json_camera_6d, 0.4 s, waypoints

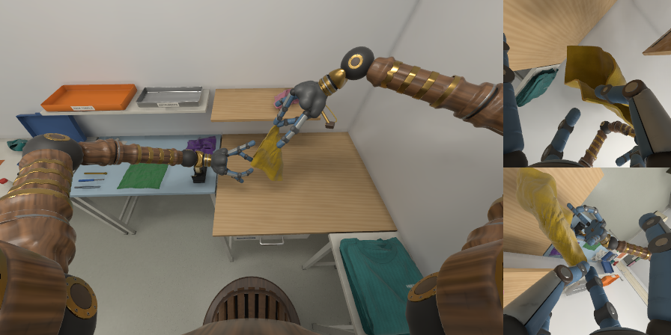R 103 -170 688, -67 42 61, -74 -44 -51, 0, tips 0 -7 181, 115 0 177, 1 6 182, -116 0 177. L -9 -13 878, 98 10 17, -2 -79 61, 42, tips 0 31 179, 145 0 159, 0 -31 178, -143 0 161. Base. Head 0 52. Camera 1730, 0 -61 -79
{"right": {"position": [0.103, -0.170, 0.688], "rotation": [-0.058, 0.793, -0.606, -0.739, -0.442, -0.508], "gripper": 0.000, "thumb": [0.000, -0.007, 0.181], "index": [0.115, 0.000, 0.177], "middle": [0.001, 0.006, 0.182], "ring": [-0.116, 0.000, 0.177]}, "left": {"position": [-0.009, -0.013, 0.878], "rotation": [-0.194, 0.603, 0.774, -0.024, -0.792, 0.610], "gripper": 0.042, "thumb": [0.000, 0.031, 0.179], "index": [0.145, 0.000, 0.159], "middle": [0.000, -0.031, 0.178], "ring": [-0.143, 0.000, 0.161]}, "base": [0.000, 0.000, 0.000], "head": [-0.001, 0.909]}

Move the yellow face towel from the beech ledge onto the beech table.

{"right": {"position": [0.103, -0.170, 0.688], "rotation": [-0.057, 0.794, -0.605, -0.740, -0.441, -0.508], "gripper": 0.000, "thumb": [0.000, 0.026, 0.157], "index": [0.115, 0.000, 0.177], "middle": [0.000, -0.041, 0.146], "ring": [-0.115, 0.000, 0.177]}, "left": {"position": [0.004, -0.004, 0.867], "rotation": [-0.194, 0.603, 0.774, -0.025, -0.792, 0.611], "gripper": 0.041, "thumb": [0.000, 0.030, 0.179], "index": [0.146, 0.000, 0.158], "middle": [0.000, -0.030, 0.179], "ring": [-0.146, 0.000, 0.158]}, "base": [0.000, 0.000, 0.000], "head": [0.000, 0.909]}
